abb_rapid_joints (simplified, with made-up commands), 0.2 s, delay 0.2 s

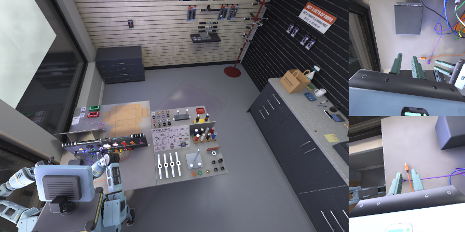R joints 122 -4 -130 109 -130 13 -128, 320 149 110, -4 62 -78, 100 5 -1, 26. L joints 133 67 -112 122 -85 82 -138, 413 317 246, 8 -2 -100, -19 -98 0, 26. Torso joints 465. Base. Camera -70 -601 1642, 56 -11 -82, -15 -99 3
T_ROB_R: MoveAbsJ [122.0,-4.0,-129.8,108.7,-130.0,13.3,-128.3], v10, fine, tool0;
T_ROB_R: g_MoveTo 25.8;
T_ROB_L: MoveAbsJ [132.6,67.0,-112.2,122.3,-85.5,81.7,-137.7], v10, fine, tool0;
T_ROB_L: g_MoveTo 25.8;
Set_torso [465.3];
Set_base [0.0,0.0,0.0];

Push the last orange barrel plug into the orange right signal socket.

T_ROB_R: MoveAbsJ [120.2,-9.0,-131.0,103.8,-129.0,11.0,-129.3], v100, fine, tool0;
T_ROB_L: MoveAbsJ [132.6,67.1,-112.2,122.3,-85.5,81.6,-137.7], v10, fine, tool0;
Set_base [0.1,0.0,0.0];
